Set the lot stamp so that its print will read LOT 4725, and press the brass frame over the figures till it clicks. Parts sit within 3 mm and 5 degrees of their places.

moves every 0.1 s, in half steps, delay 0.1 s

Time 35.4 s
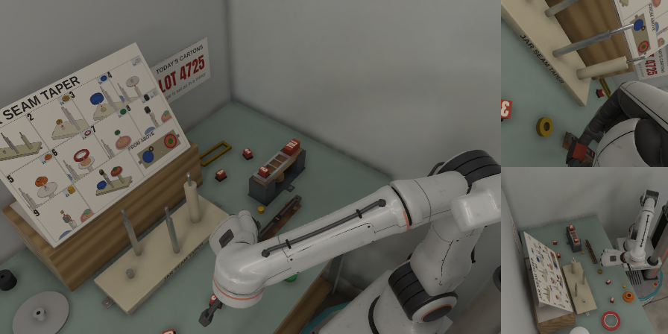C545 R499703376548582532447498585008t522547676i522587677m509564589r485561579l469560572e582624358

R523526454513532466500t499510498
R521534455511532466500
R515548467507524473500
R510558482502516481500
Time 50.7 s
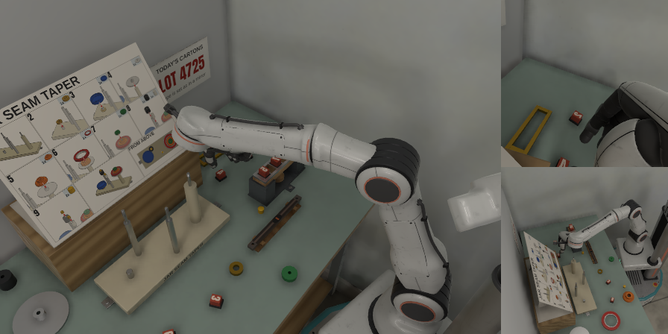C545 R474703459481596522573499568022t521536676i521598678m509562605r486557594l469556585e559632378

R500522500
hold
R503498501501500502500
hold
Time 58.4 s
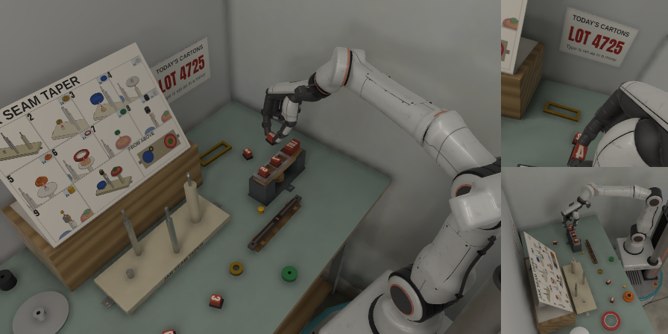C545 R514682462478596481435500576007t522547676i522587678m510564589r486561579l469559572e596623359

R532528498500468500500
R523546498500478500500
R513558499497488499500
R506548499
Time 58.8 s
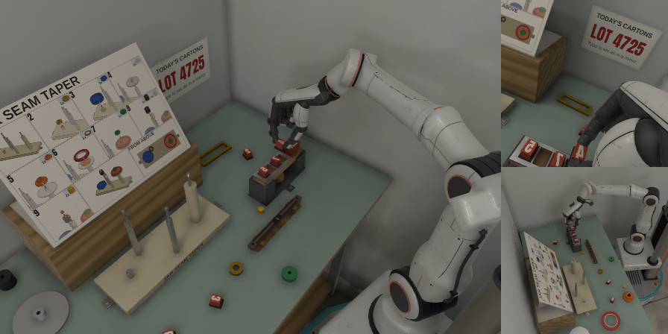C545 R519689462481596478423499564007t522547676i522587678m510564589r486561579l469559572e595623361

R502528499
hold
R500502500
hold
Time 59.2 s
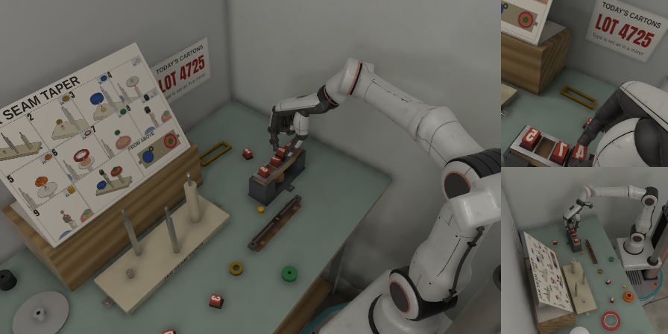C545 R519695462481596477423500563007t522547676i522587678m510564589r486561579l469559572e594623363

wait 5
R499500498
hold
hold
hold
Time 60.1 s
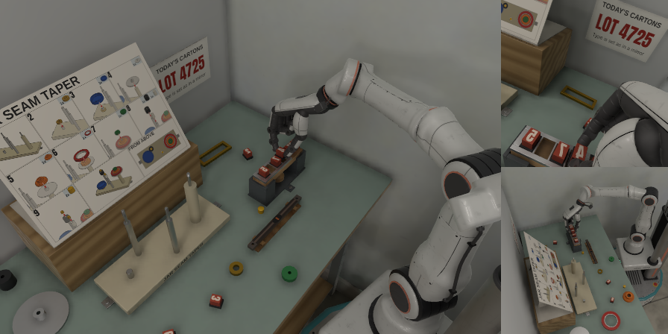C545 R519695462482596477423500564007t522547676i522587678m510564589r486561579l469559572e594623363

R502500499
R503504497500502500500
R503506497
R501508497
R502510499t503514496
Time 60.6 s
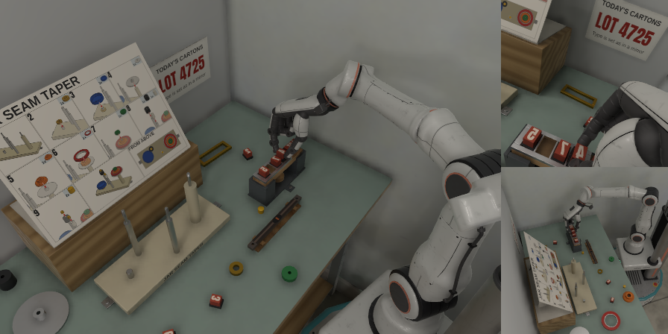C545 R519697462481596477423500564007t522547676i522587678m510564589r486561579l469559572e594623363

R502510499
R502510499
R500508500
hold
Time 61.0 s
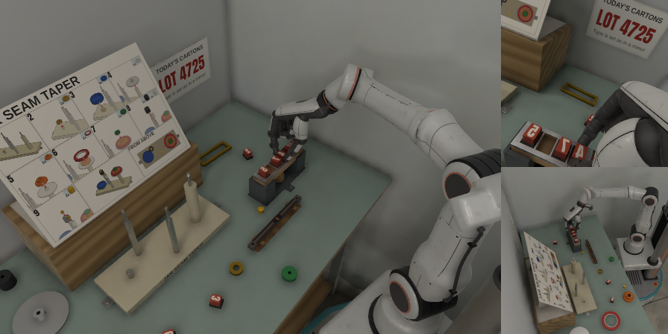C545 R519699462481596477423500564007t523547676i522587678m510564589r486561579l469559572e594623363

R502498499
hold
hold
hold
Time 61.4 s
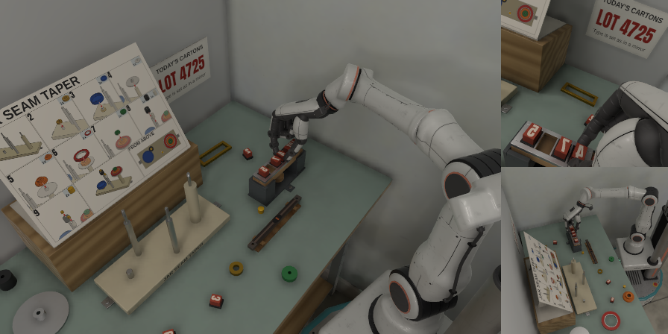C545 R519699462481596477423500564007t523547676i522587678m510564589r486561579l469559572e594623363

hold
Rt501513496
Rt500508498i501492498
Rt500501500i500499500
Rt500499500i500501500
R500498500t500499500i500501500
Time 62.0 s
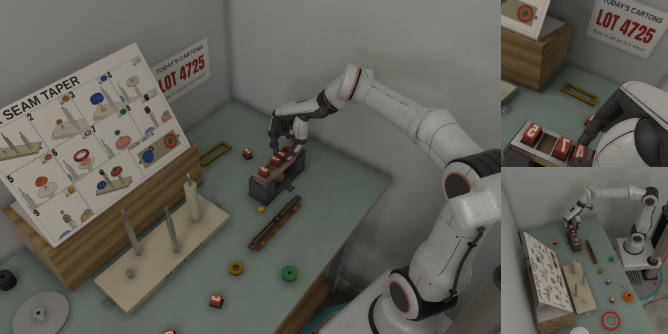C545 R519698462481596477423500564008t522546677i522588678m510564589r486561579l469559572e594623363

Rt501498500i500502500
Rt501498500i500502500
R502496499t500493500i500507500m500498504r500498503l501498503
R502492499t499489500i499510500m500497506r500498505l500498504
